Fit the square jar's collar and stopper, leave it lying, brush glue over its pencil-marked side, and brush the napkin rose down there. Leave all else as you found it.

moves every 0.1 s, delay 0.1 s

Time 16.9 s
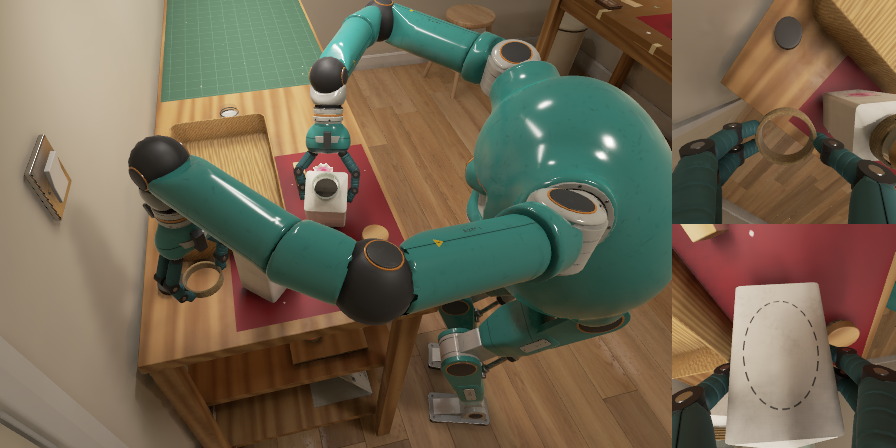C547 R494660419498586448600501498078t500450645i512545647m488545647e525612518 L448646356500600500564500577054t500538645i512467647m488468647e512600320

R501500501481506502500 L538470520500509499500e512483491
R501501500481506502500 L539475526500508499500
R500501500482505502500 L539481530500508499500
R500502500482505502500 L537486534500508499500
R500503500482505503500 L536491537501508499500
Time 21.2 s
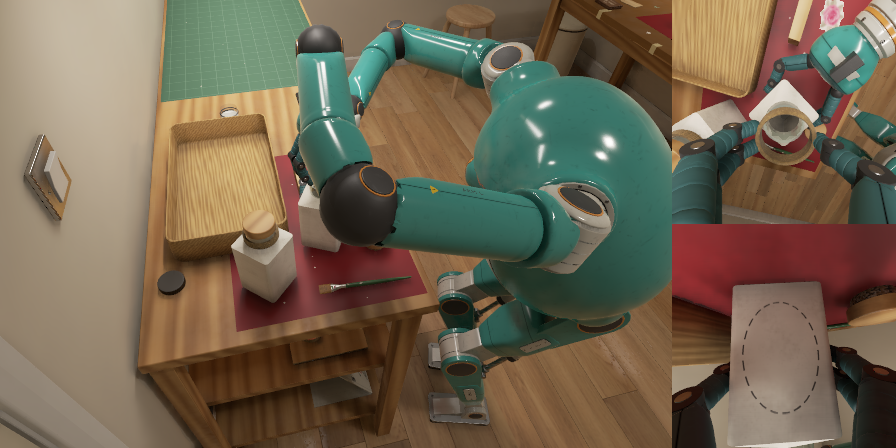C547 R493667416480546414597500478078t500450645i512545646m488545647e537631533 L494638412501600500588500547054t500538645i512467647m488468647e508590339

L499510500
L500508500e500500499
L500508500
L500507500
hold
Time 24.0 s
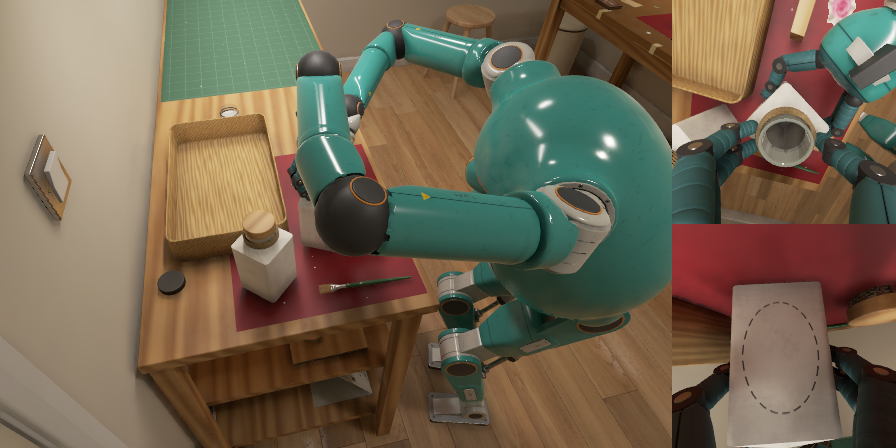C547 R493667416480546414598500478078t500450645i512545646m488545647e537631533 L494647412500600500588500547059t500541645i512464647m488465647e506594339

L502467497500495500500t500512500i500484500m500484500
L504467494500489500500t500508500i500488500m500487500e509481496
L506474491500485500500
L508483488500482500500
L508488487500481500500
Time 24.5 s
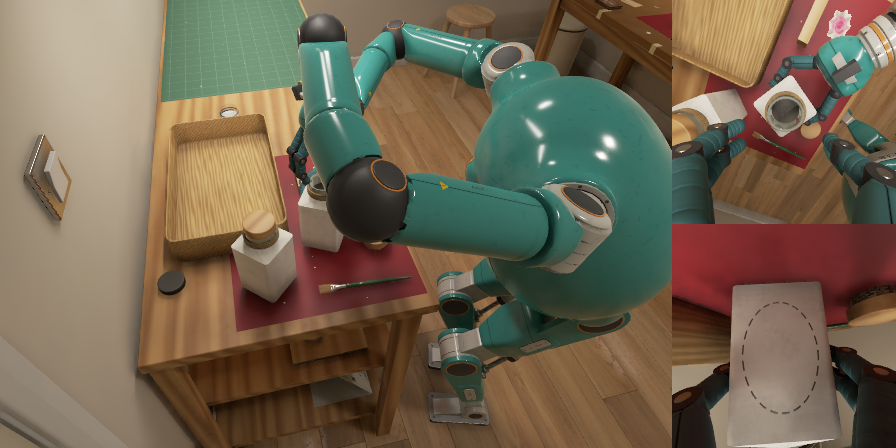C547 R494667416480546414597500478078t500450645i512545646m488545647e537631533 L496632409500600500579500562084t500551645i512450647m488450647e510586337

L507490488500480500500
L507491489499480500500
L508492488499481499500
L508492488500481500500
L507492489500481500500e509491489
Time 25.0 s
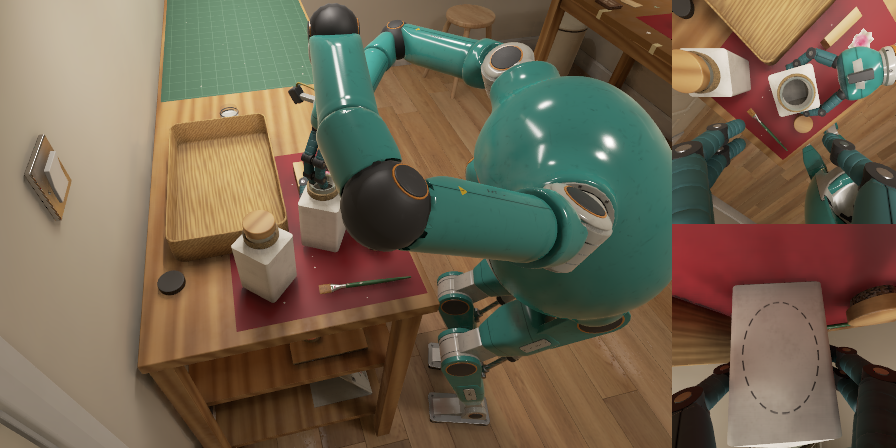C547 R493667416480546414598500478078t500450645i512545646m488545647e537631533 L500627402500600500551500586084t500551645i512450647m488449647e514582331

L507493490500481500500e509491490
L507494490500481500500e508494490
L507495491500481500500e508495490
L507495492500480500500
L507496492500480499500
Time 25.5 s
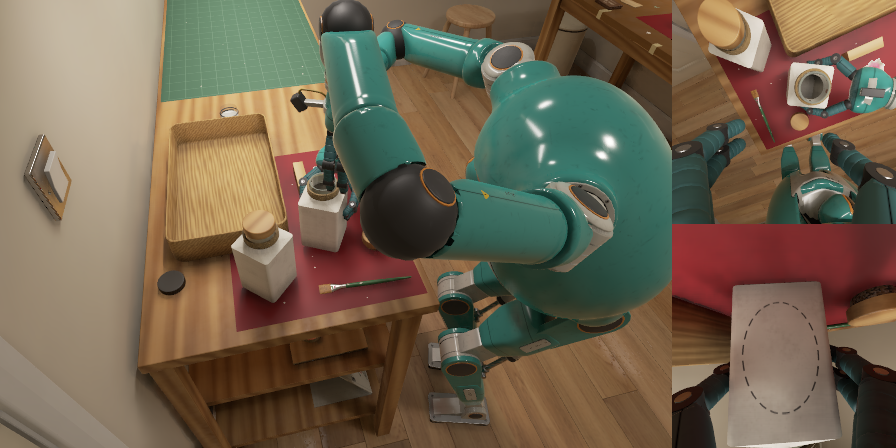C547 R494667416480546414598500478078t500450645i512545646m488545647e537631533 L504623397499600500518500598084t500551645i512450647m488449647e519578326

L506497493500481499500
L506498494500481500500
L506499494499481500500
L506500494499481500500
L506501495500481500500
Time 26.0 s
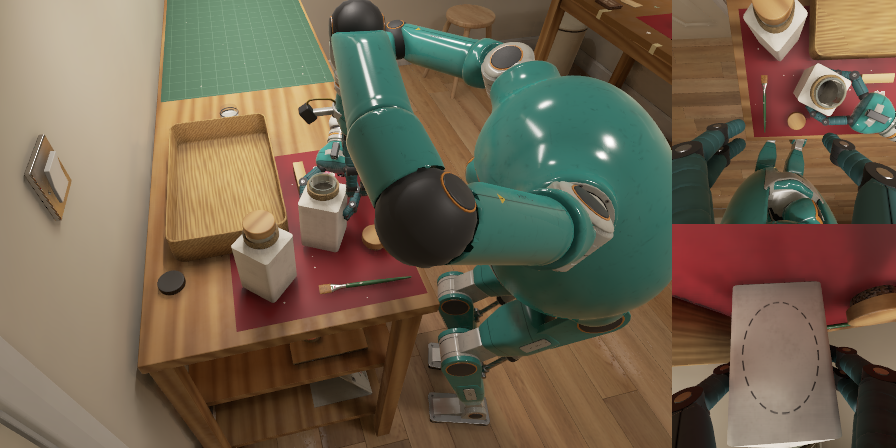C547 R494667416480546414598500478078t500450645i512545646m488545647e537631533 L508622393500600500481500598084t500551645i512450647m488449647e522577322

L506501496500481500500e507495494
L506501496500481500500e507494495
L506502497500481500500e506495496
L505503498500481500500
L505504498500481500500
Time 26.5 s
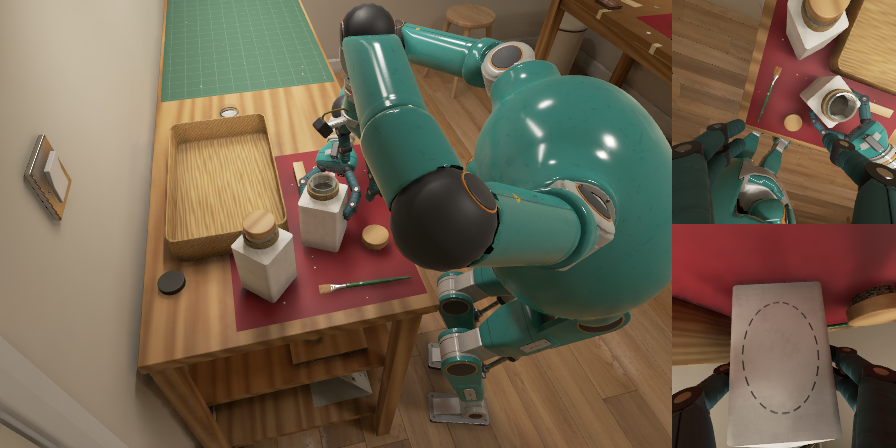C547 R494667416480546414598500478078t500450645i512545646m488545647e537631533 L511623391500600500448500585084t500551645i512450647m488449647e525574319

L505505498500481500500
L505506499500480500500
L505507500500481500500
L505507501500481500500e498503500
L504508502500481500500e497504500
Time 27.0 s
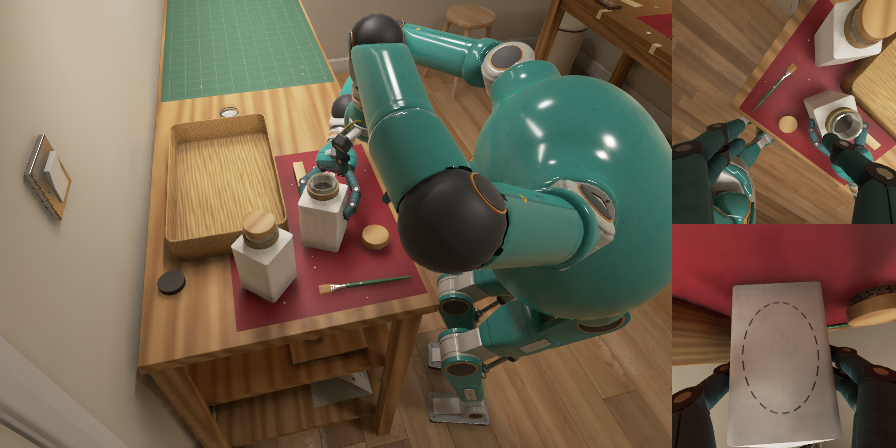C547 R494667416480546414598500478078t500450645i512545646m488545647e537631533 L514626391500600500421500561084t500551645i512450647m488449647e527573318

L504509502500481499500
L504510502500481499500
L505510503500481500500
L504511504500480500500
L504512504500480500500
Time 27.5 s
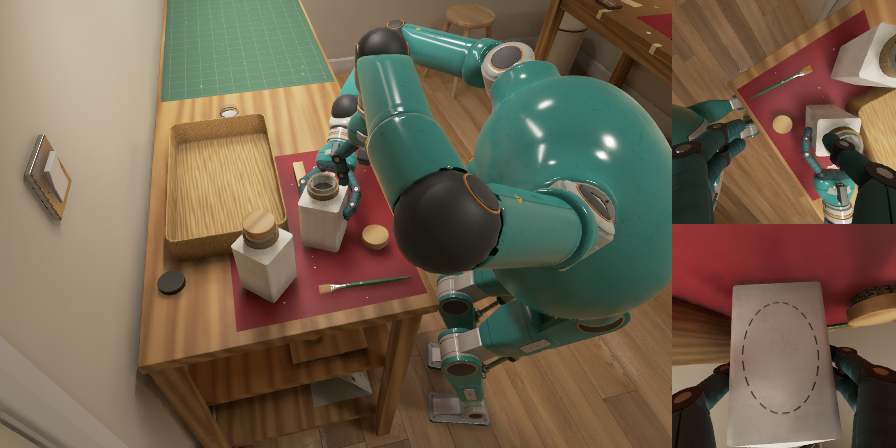C547 R494667416480546414598500478078t500450645i512545646m488545647e537631533 L517631392500600500404500529084t500551645i512450647m488449647e526574319

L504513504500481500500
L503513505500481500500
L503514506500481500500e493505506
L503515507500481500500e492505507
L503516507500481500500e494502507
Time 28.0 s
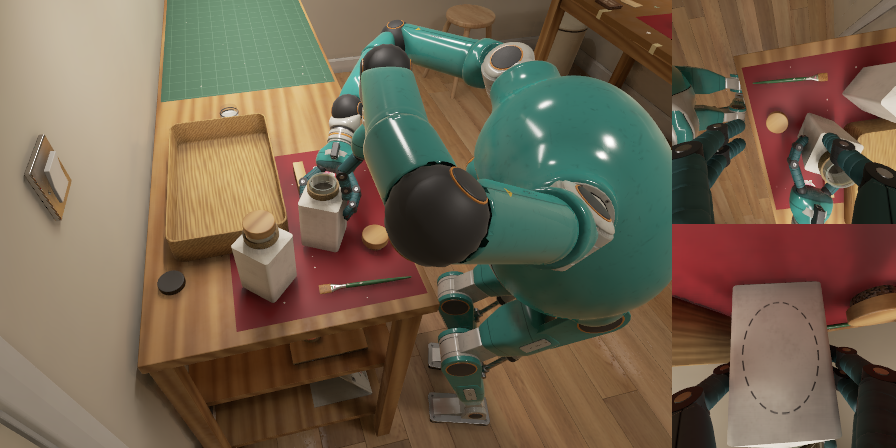C547 R493667416480546414598500478078t500450645i512545646m488545647e537631533 L519638395500600500400500493084t500551645i512450647m488449647e524575321

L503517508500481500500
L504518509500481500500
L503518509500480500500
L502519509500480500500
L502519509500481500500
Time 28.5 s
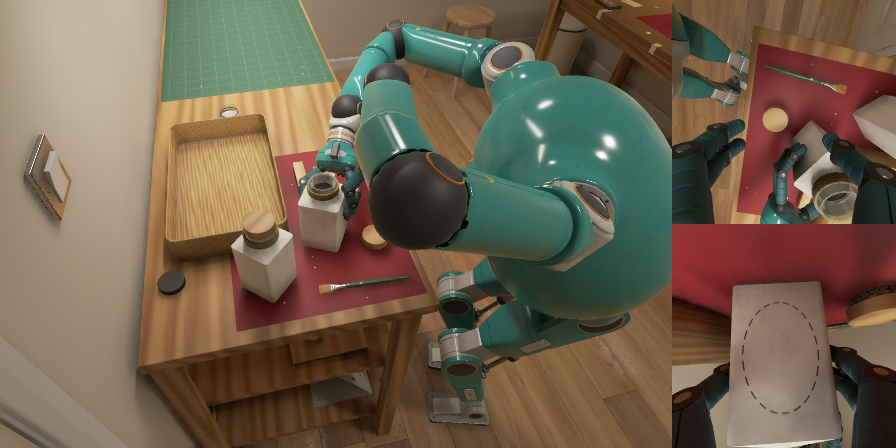C547 R494667416480546414598500478078t500450645i512545646m488545647e537631533 L520648400500600500409500458084t500551645i512450647m488449647e520575326

L503519510500481500500
L502519510500481501500
L502519509500481501500
L502516507500484500500
L502512506500489500500
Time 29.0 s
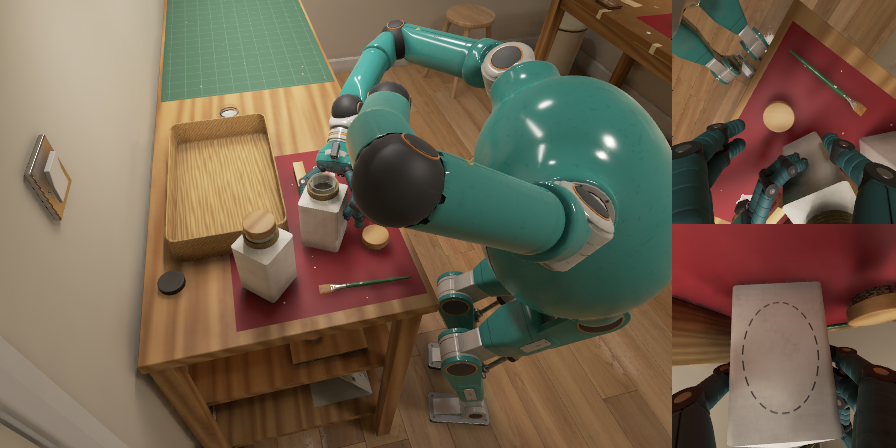C547 R494667416480546414598500478078t500450645i512545646m488545647e537631533 L522658405500600500429500429084t500551645i512450647m488449647e516576334

L501507504501493500500
L501504502501496500500
L500502500500498500500
hold
hold
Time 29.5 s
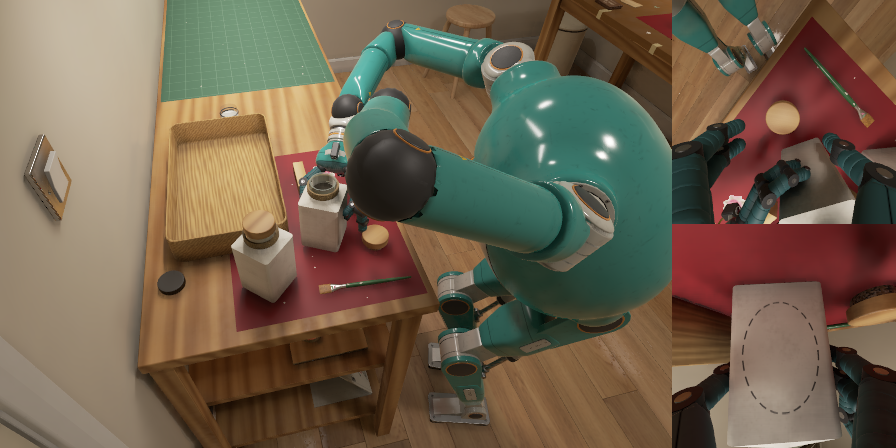C547 R494667416480546414598500478078t500450645i512545646m488545647e537631533 L522661406500600500437500423084t500551645i512450647m488449647e515577337

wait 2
L500511501e498501505
L500523502
L500529502
L499529502
L500525501
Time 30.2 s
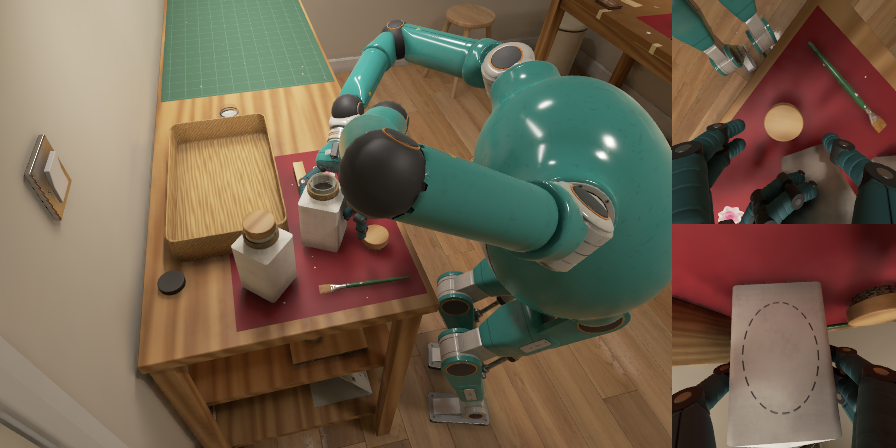C547 R493667416480546414598500478078t500450645i512545646m488545647e537631533 L522669407500600500437500423084t500551645i512450647m488449647e512579340

L500521500
L500516500
L500513499
L500507499
hold
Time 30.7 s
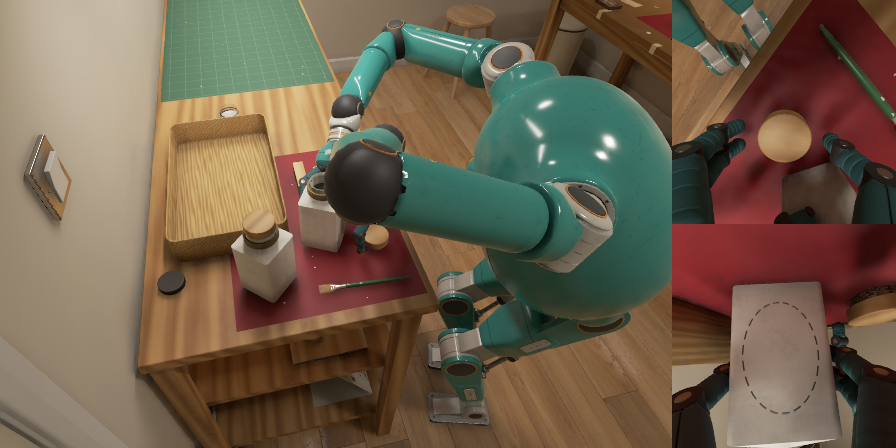C547 R494667416480546414598500478078t500450645i512545646m488545647e537631533 L522679407500600500437500423084t500551645i512450647m488449647e509585343

hold
Lt500493500i500504500m500504500
Lt500486500i500512500m500512500
Li500512500m500512500
Lt500493500i500512500m500512500
Lt500494500i500512500m500512500
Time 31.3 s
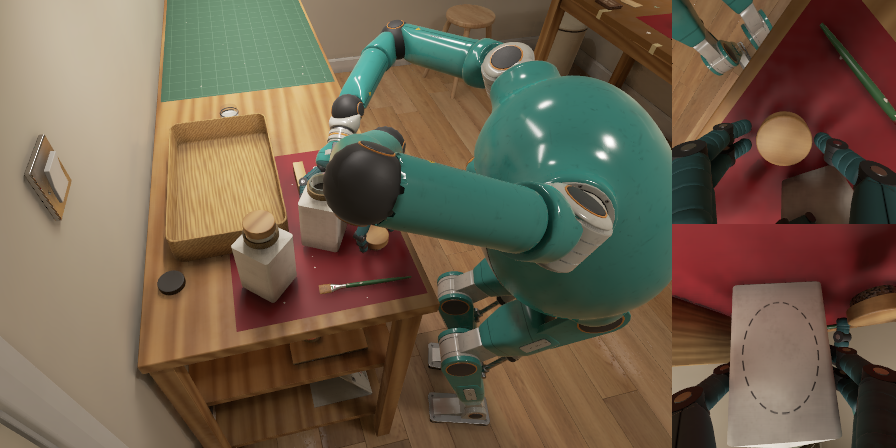C547 R494667416480546414598500478078t500450645i512545646m488545647e537631533 L522680407500600500437500423064t500540646i512459647m488458647e509585343

Lt500489500i500512500m500512500
Lt500498500i500501500m500501500
Lt500490497i500506498m500506498
Lt500480494i500514496m500513496
Lt500476493i500519495m500518495
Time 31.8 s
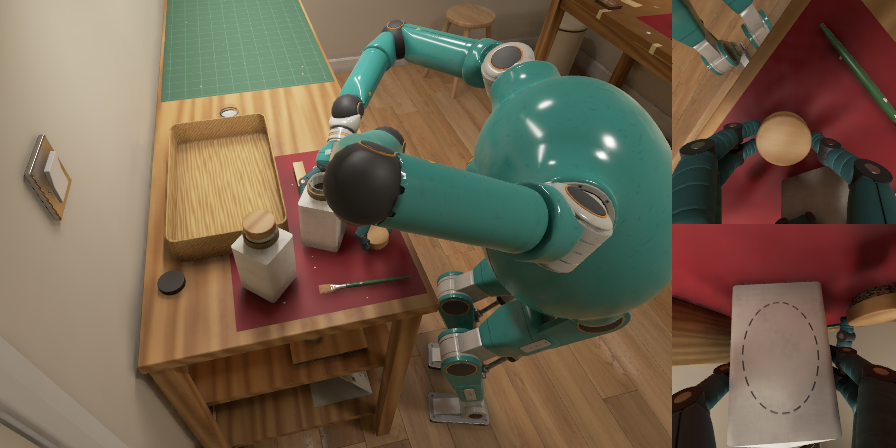C547 R494667416480546414598500478078t500450645i512545646m488545647e537631533 L522679407500600500437500423050t500535645i512467647m488467646e509585343

L500499500
L500489501t500476493i500520495m500519495
L499477501m500519496e508485495
L499468500
L499464501500501500500
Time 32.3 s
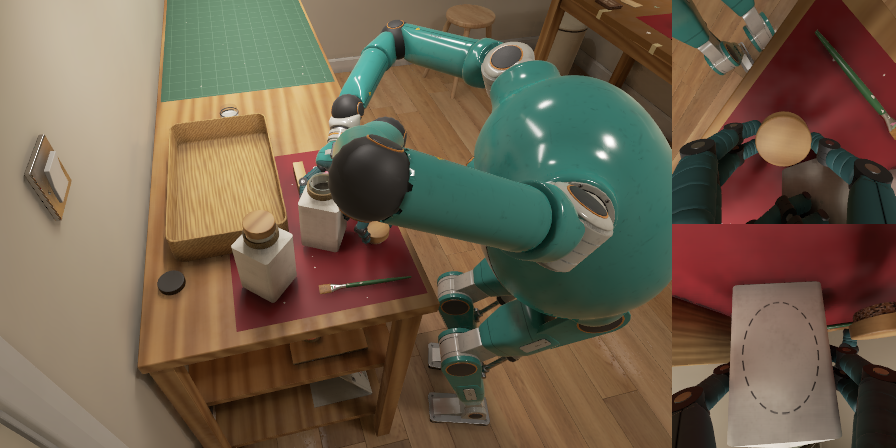C547 R494667416480546414598500478078t500450645i512545646m488545647e537631533 L522673407500600500437500423049t500534645i512468646m488468646e510582342

L496460503500504500500
L494456504500507500500
L491452505500509500500
L489451506500511499500
L485452509500513499500e509488502
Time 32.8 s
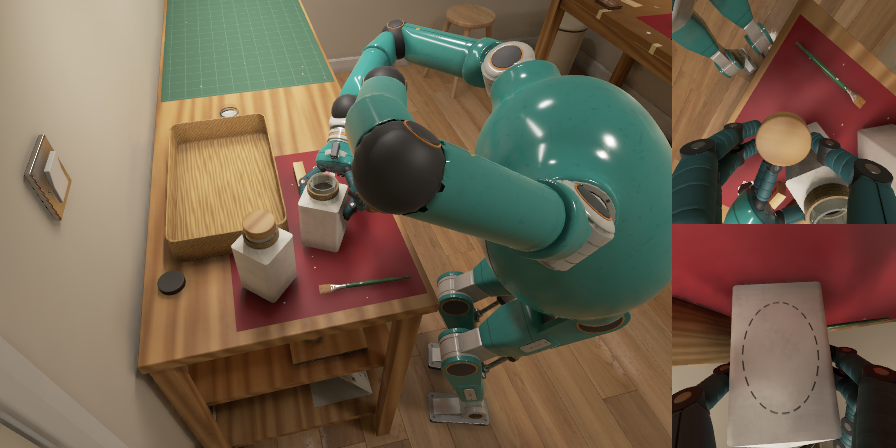C547 R494667416480546414598500478078t500450645i512545646m488545647e537631533 L519650409500600501428500430049t500534645i512468646m488468646e517574337

L480454511499515500500
L474460514499516500500
L468469517500517500500
L462483519500518500500
L461493520500517501500
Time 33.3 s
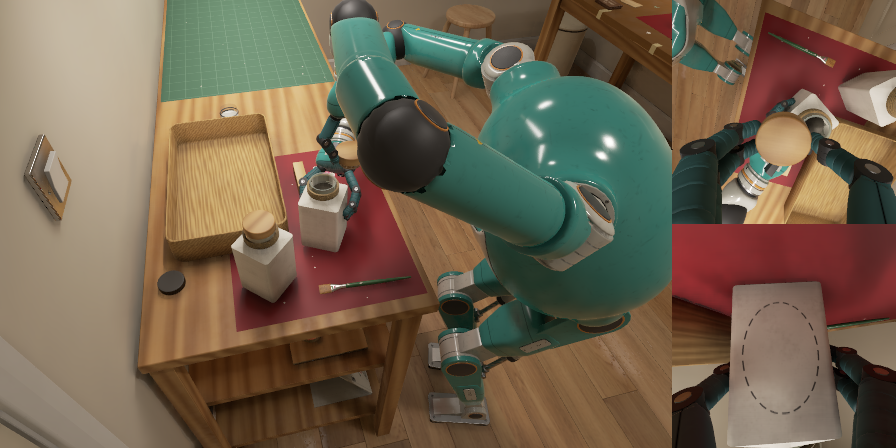C547 R493667416480546414598500478078t500450645i512545646m488545647e537631533 L505629416501600500411501454049t500534645i512468646m488468646e518571342

L467501517500513501500
L476504512500509501500
L485503507500506501500
L493501503
L497501501500501500500
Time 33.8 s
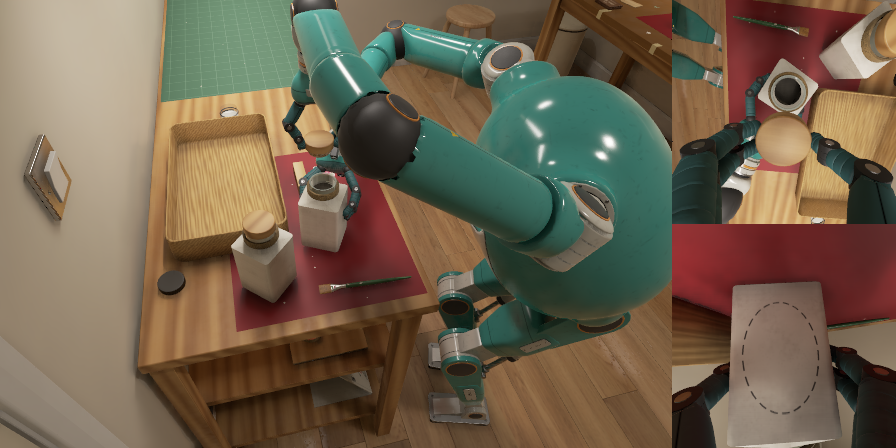C547 R493667416480546414598500478078t500450645i512545646m488545647e537631533 L492629423500600500404500472049t500534645i512468646m488468646e513575352

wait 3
L499500500
Rt500527498m500479497
hold
hold
L502505491
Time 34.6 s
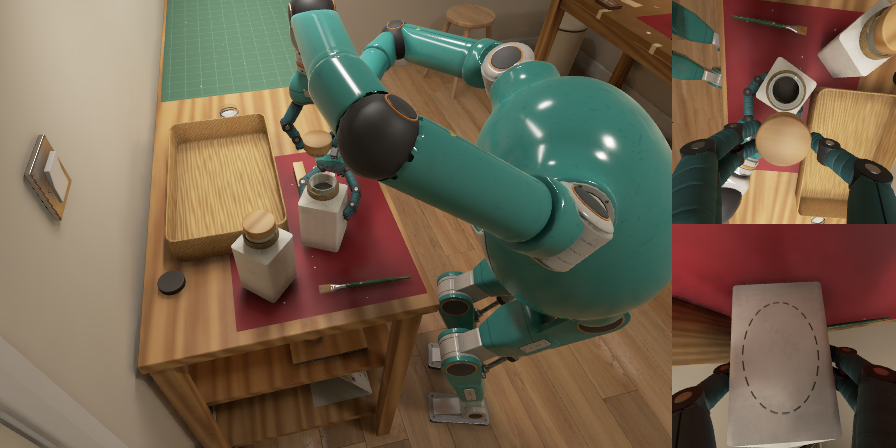C547 R494667416480546414597500478078t500450645i512545646m488545647e537631533 L491629423500600500404500472049t500534645i512468646m488468646e513576352

L504511482
L505514477e502501476
L505514478
L503513485
L502514492
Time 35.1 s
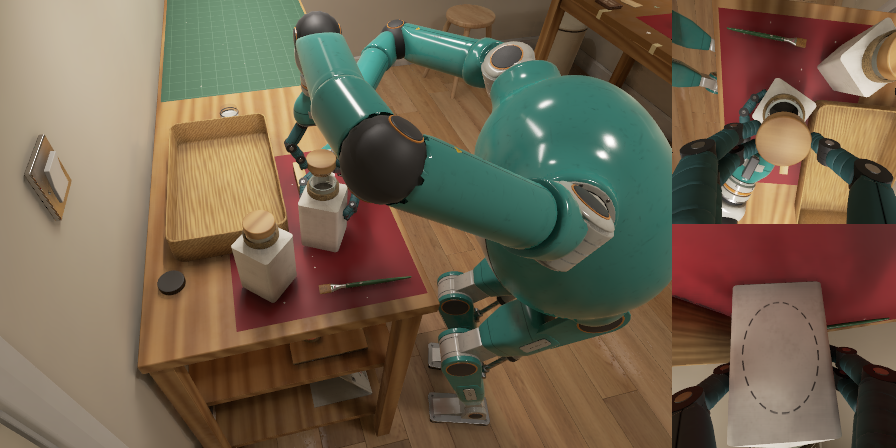C547 R494667416480546414597500478078t500450645i512545646m488545647e537631533 L494635414500600500404500472049t500534645i512468646m488468646e513576343

L500512497
L500510499
L500508500
L500508500
hold
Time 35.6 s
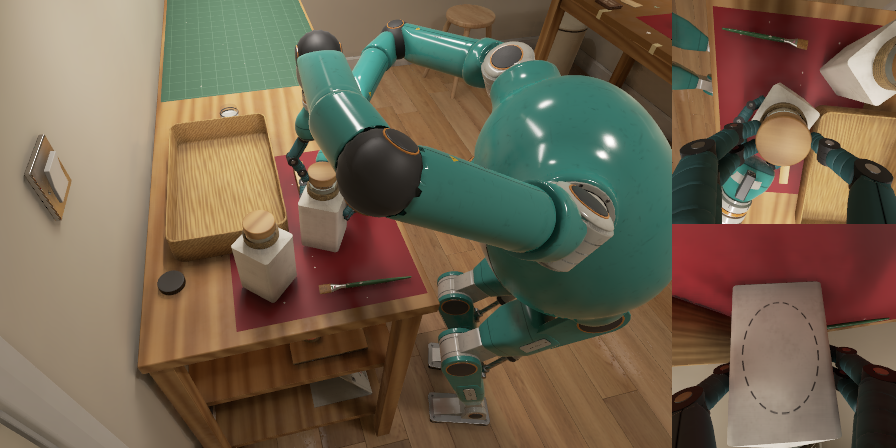C547 R494667416480546414597500478078t500450645i512545646m488545647e537631533 L494640412500600500404500472049t500534645i512468646m488468646e513579341

L500502500
hold
hold
L499503500
L499506500
L500508500
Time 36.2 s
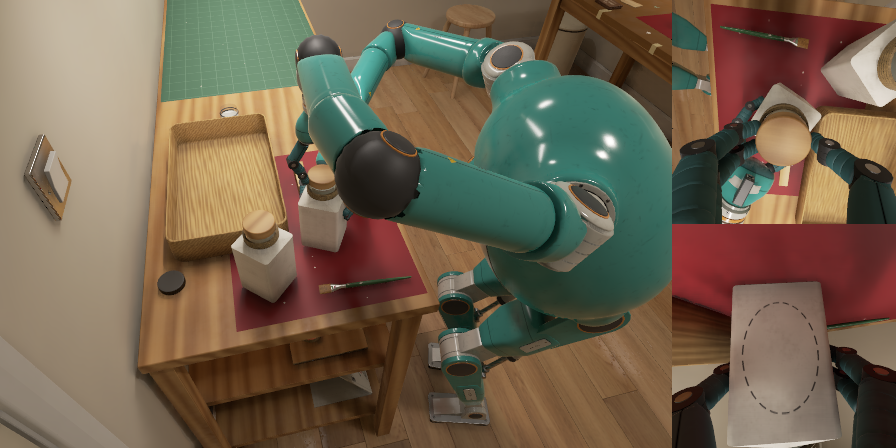C547 R494667416480546414597500478078t500450645i512545646m488545647e537631533 L494642412500600500404500472049t500534645i512468646m488468646e512580340

L500508500
L499508500
hold
hold
L499505500
L499503500
L499501500
L499499500
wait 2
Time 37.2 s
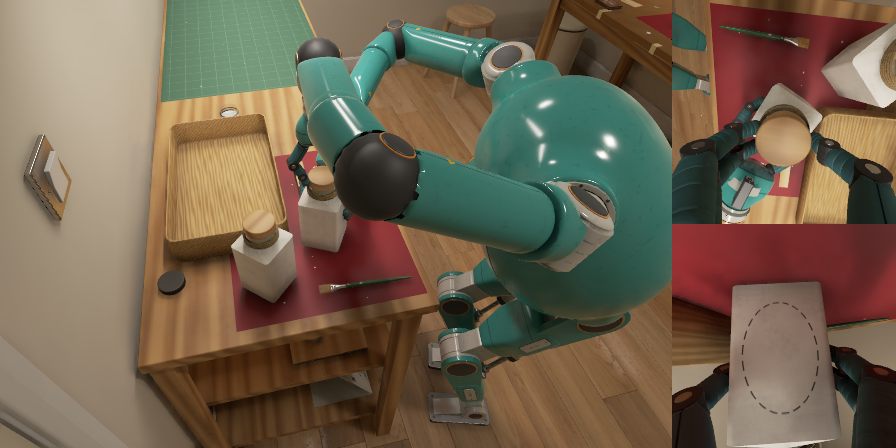C547 R494667416480546414597500478078t500449645i512545646m488545646e537631533 L494643412500600500404500472049t500534645i512468646m488468646e512580340

Lt500488497i500510498m500510498
Lt500501500i500501500m500501500
Lt500502500i500499500m500499500
R500500500 L500498500t500502500i500498500m500498500
R500490501503499499500 L500488500t500503500i500497500m500497500
R500480501506498499500 L500477499t500508500i500492500m500492500
R499478501511496499500 L501470493500503500500t500515500i500484500m500484500
R499486501515495498500 L503471483500506500500
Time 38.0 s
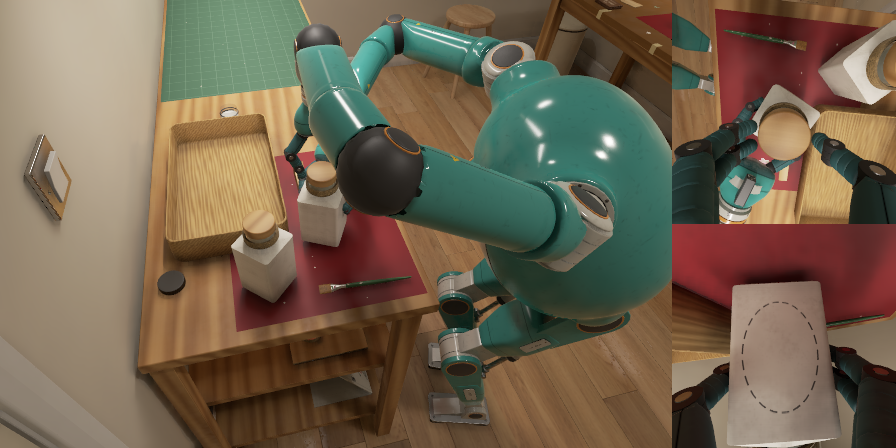C547 R493663416483552416598500480078t500449645i512545646m488545647e536627532 L494636412500600500404500472063t500541645i512461647m488461647e513578340

R498491501517495497500 L503481468500511500500t500508500
R498494501518495497500 L505494455500515499500m500497500e514503460
R499495501518495498500 L506501449500517499500e517507454
R499495501518495498500 L507502448500517500500e519510454
R499495501518494498500 L506502449500518500500e521512456
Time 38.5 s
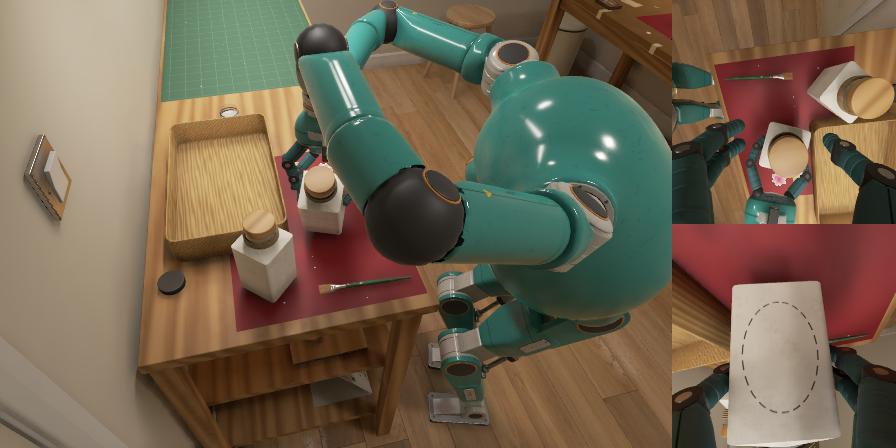C547 R493660417492577436599501489078t500449645i512545646m488545647e529616523 L496630391500600500400500497085t500552645i512450646m488450647e520578324

R499497501518494499500 L506503449500518499500e523514458
R499497501518495499500 L506503448500517499500e526514460
R499497500518495499500 L506503448500517500500
R500498500517495500500 L506503448499518500500
R500499500517495500500 L506503448499518500500
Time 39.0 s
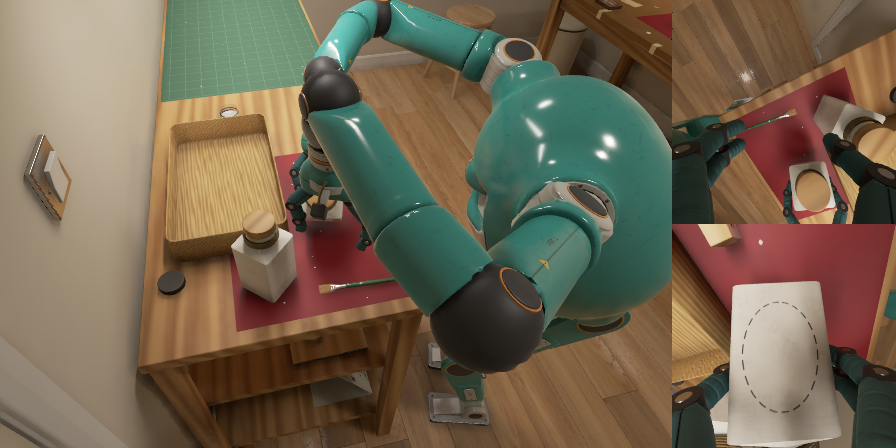C547 R493659418500594465600500500078t500449645i512545646m488544647e521606509 L500631363500600501404500529085t500552645i512450646m488449647e534585301

R499499500518495501500 L506502449500518500500
R500500499518494501500 L506502451500517500500
R500501499518494501500 L505502461500513500500
R500502500518495502500 L503501473499509500500
R500502500518495502500 L501500485499506500500
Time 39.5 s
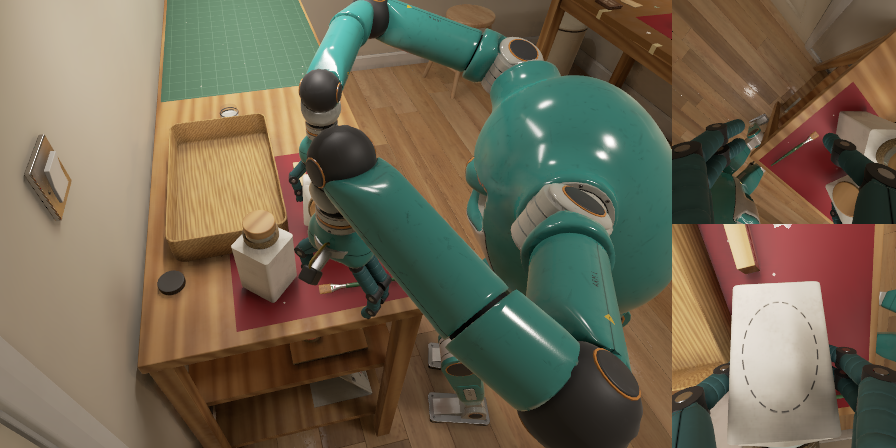C547 R493660418500600497600500510078t500449645i512545646m488545647e517599492 L503632339500600501416499555085t500552645i512450646m488449647e551593287

R500502499518495502500 L501500492
R501503499518495503500
R501504499518495503500 L500501499
R501506499517495503500 L500500500
R501507498516495503500 L500500500500501500500
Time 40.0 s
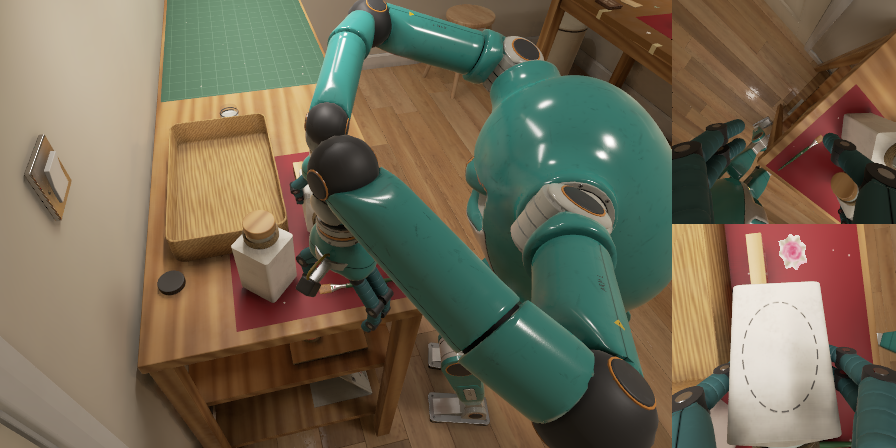C547 R493663419494595530598500519078t500449645i512545646m488545647e515596474 L504633336500600500418500558085t500552645i512450646m488449647e554594286

R501511499512496503500
R500514499507497502500
R500512500504499501500
R500506500
R501502500
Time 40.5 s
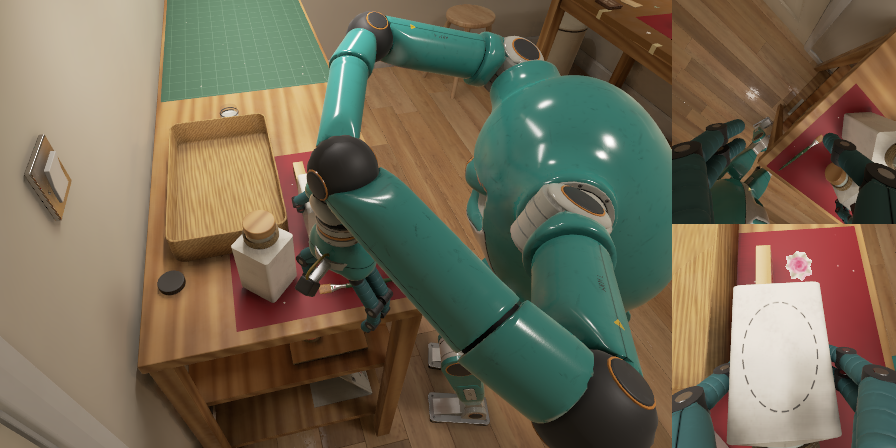C547 R493669419489589545597500524078t500449645i512545646m488545647e515598463 L504633336500600500419500559085t500552645i512450646m488449647e554594286

hold
hold
R500499499
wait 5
L501500500
hold
hold
hold
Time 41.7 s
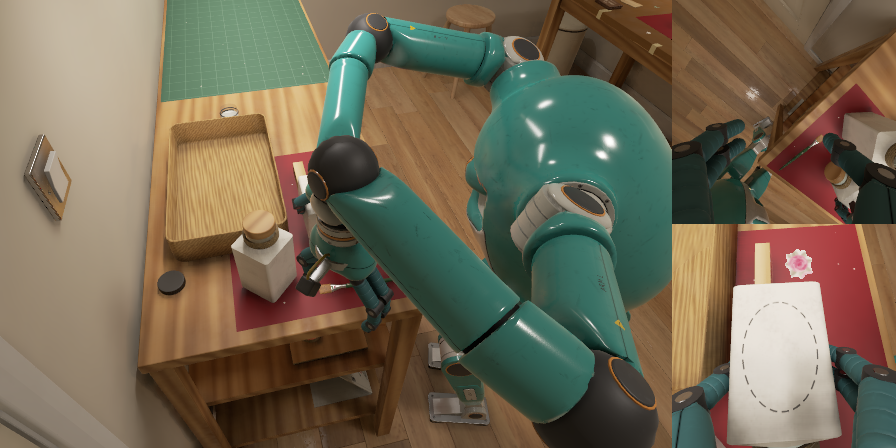C547 R493670419489589544597500524078t500449645i512545646m488545647e515599463 L504633336500600500419500559085t500552645i512450646m488449647e554594286

R500502500
R500506500
R500508500
R500507500
hold
R501501500
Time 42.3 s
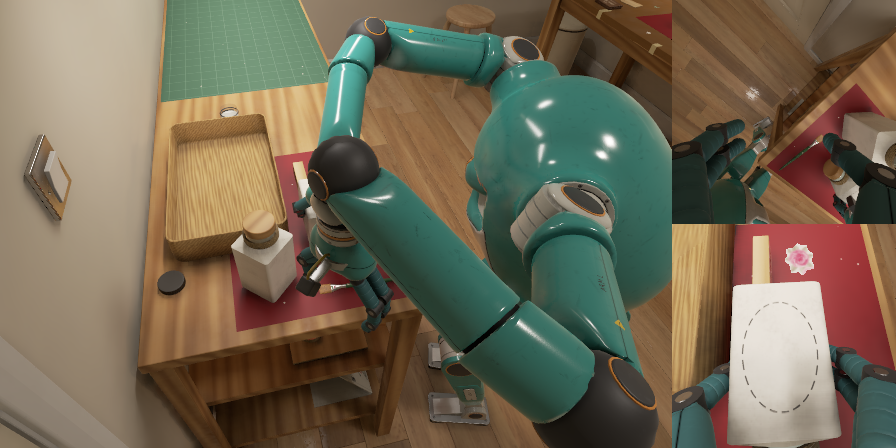C547 R493673419489589544597500524078t500449645i512544646m488545646e515600463 L504633336500600500419500559085t500552645i512450646m488449647e554594285

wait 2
R501503499t500514500i500490499m500490499
Rt500501500i500500501m500500501
R501502499t500499500i500502500m500502500
R501500498t500498500i500503500m500503500
R502490494t500497500i500504500m500503500
R503480489t500494500i500509500m500509500
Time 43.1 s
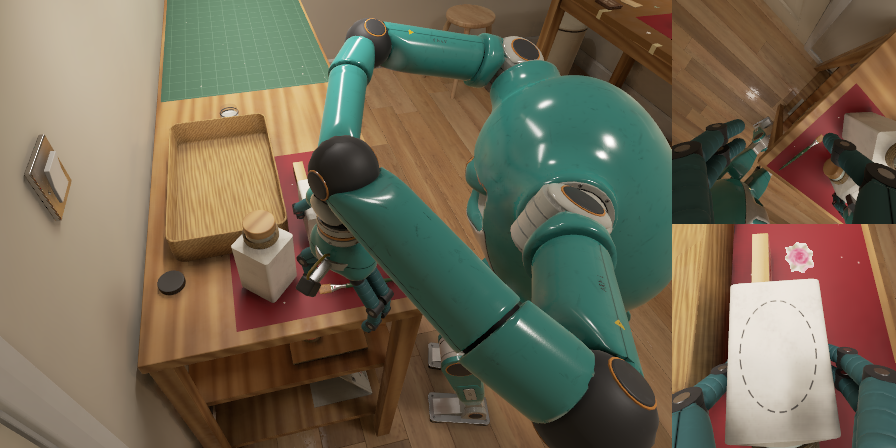C547 R493673419489589545597500524083t500446645i512546647m488547647e515601462 L504633336500600500419500559085t500552645i512450646m488449647e554594286

R503473487t500490500i500512500m500512500e506484489
R503472486t500495500e509478485
R503473487501500500500t500499500e511476484
R503477489e509482487
R502487493t500501500e505491493
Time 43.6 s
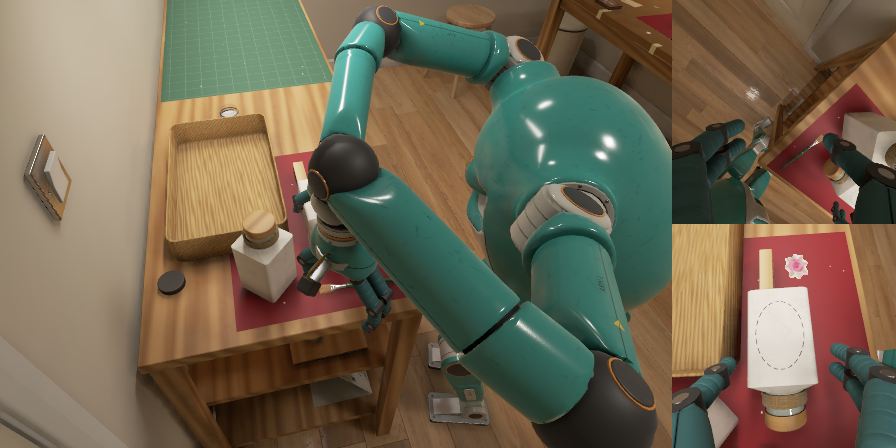C547 R495660412489589545597500524103t500439645i512559647m488558647e519592456 L504632336500600500419500558085t500552645i512450646m488449647e554595286

hold
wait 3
Rt500498500i500502500m500502500
Rt500493501i500507501m500507501
Rt500491501i500511500m500511500
Rt500488500i500510500m500512500
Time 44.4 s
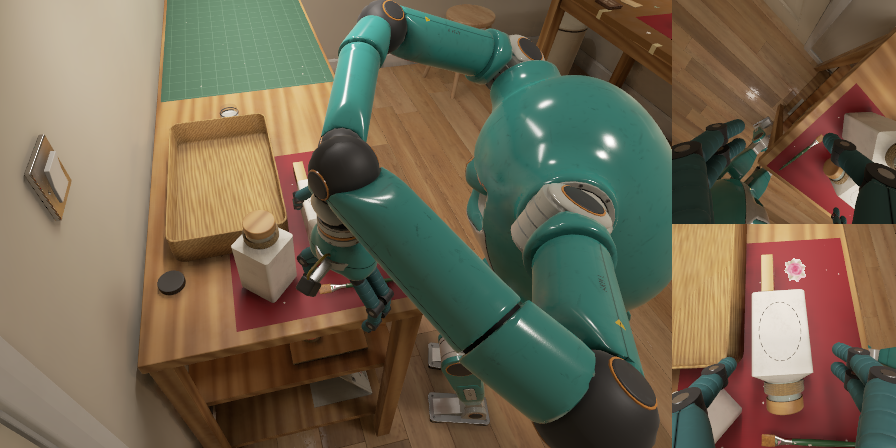C547 R495657410489589545597500524108t500437646i512562647m488562647e520589454 L504633336500600500419500559085t500552645i512450646m488449647e554594285

Ri500508499
Ri500504500
hold
hold
R505494494498505500500t500504500i500495500m500496500
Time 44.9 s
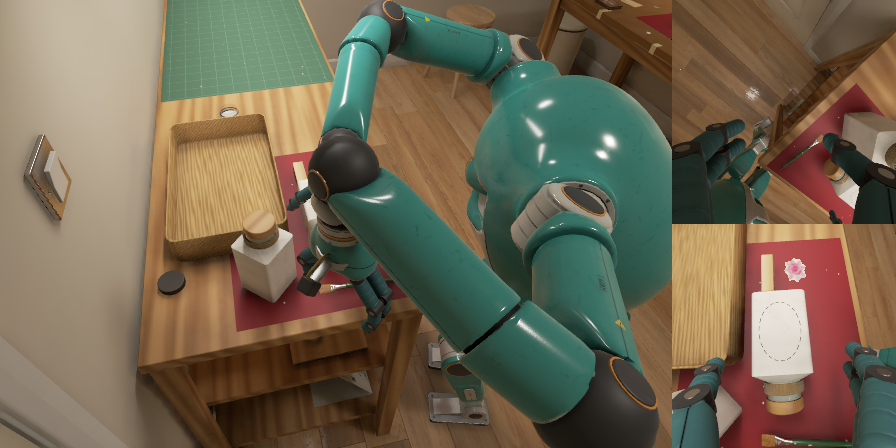C547 R495657410489589545597500524126t500425646i512574647m488574647e520589454 L504633336500600500419500559085t500552645i512450646m488449647e554594285

R511488488497511500500t500512500i500488500m500488500
R516484484496515500500i500489500
R518483483495517500500t500510499i500489499m500490499
R519482483495517500500t500507499i500489499m500490499
R518484483495517500500t500506500i500489500m500489500 L500500500
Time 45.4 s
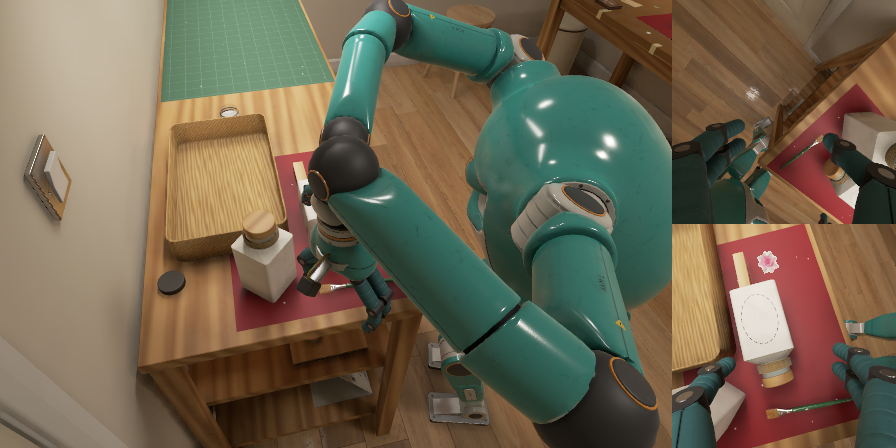C547 R503650403499592540600501501103t500439646i512559647m488560647e522587452 L504633336500600500419500559085t500552645i512450646m488449647e554594285

R516486483495518501500t500506500i500488500m500488500
R514489484495518501500t500507500i500487496m500488498
R513491485495517501500t500508500i500488492m500488494
R512493486495518501500t500508500i500486485m500487487
R510496487495518502500t500508498i500489488m500488486
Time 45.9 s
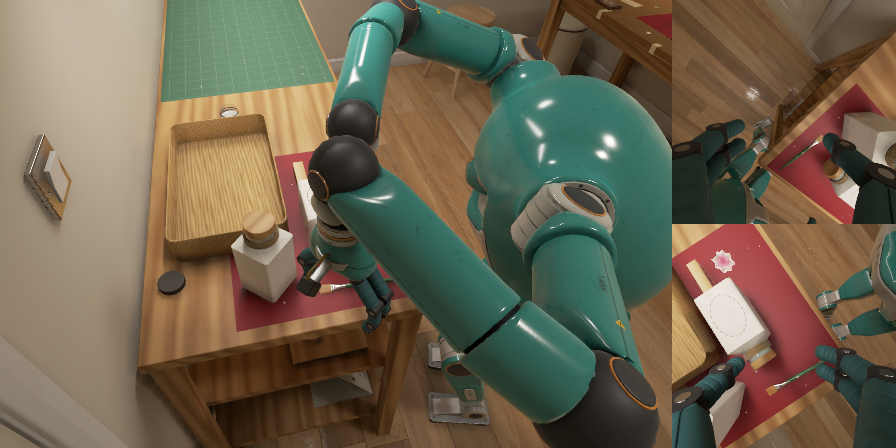C547 R511643394509595530595501469073t500449646i512538641m488540643e524584449 L504633336500600500419500559085t500552645i512450646m488449647e554594285

R509498487495517502500t500509494i500491492m500490490
R508499488495517503500t500509491i500497498m500497496
R506501489496518503500t500511487i500497499m500497499
R505504489496518503500t500511489
R504507490496517503500t500508495i500499500m500499500
